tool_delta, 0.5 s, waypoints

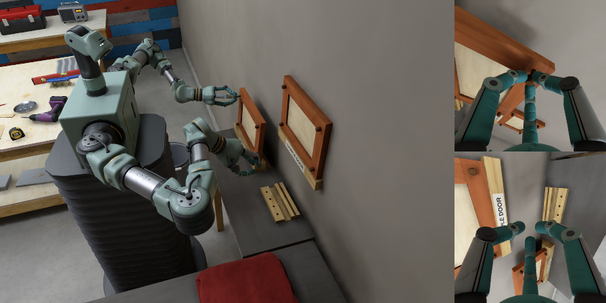R 49 752 795, 70 70 13, -70 64 31, 19, tips 0 -18 147, 15 9 147, -15 9 146. L -11 814 1335, 99 12 1, 5 -48 88, 11, tips 0 12 146, 12 -7 147, -12 -7 147. Base. Camera 1841, -3 65 76, 100 5 0

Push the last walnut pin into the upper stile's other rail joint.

R500500500500500500501t500500500i499500500m500500500 L500498494500500500489t500496498i494503497m505502498 B500500500
